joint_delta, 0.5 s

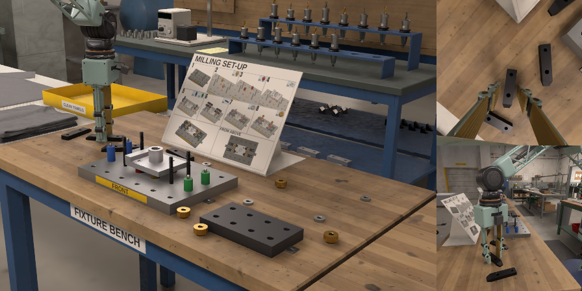R joints -24 64 59 0 57 79, 964 413 876, 0 0 -100, -82 -58 0, 48. Torso joints 159. Camera -124 -1056 1436, 70 63 -32, 67 -74 1

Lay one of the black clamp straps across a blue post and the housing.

R500500500500500500452
